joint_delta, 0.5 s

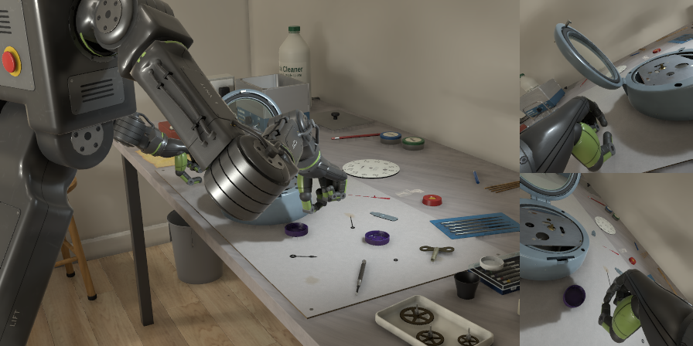R joints -23 54 -1 125 27 -56 34, 357 -334 57, 1 0 -100, 100 1 1, 0, tips 18 38 106, 19 53 108, 6 44 71, -10 40 64, -22 39 58. L joints 46 40 -94 109 -13 -45 95, 433 42 26, 22 -29 -93, -91 29 -31, 3, tips 17 -34 107, 18 -60 107, 6 -43 74, -10 -40 66, -21 -39 59. Torso joints 446. Base. Camera -620 -997 554, 73 60 -33, 62 -78 -4

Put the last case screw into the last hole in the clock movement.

R689449310583350276441500t500501500i500499499m500500500r500500500l500500500 L500500500500500500500501t500500500i500500500m500500499r500500500l500500500 B500500500
